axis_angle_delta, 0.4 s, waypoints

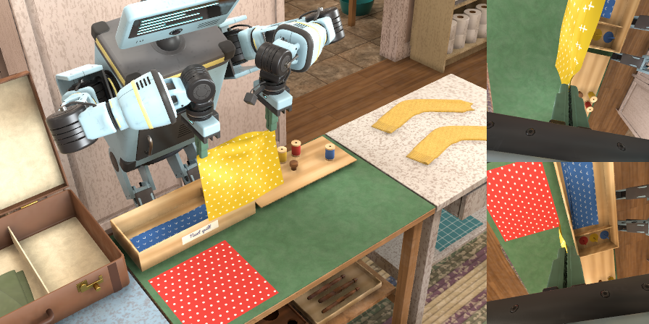R 442 -112 1122, -9 1 -100, -100 2 9, 2. L 448 103 1115, -10 1 -99, -99 3 10, 2. Base. Camera 1589 -725 2047, -68 43 -60, 57 82 -5

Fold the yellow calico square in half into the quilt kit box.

right position: -2.7 -9.3 0.4; rotation: -0.06 0.97 0.23 3.9; gripper: 0.1
left position: -3.0 -9.3 -0.7; rotation: -0.06 0.96 0.28 3.3; gripper: 0.0
base: 0.0 0.0 0.0
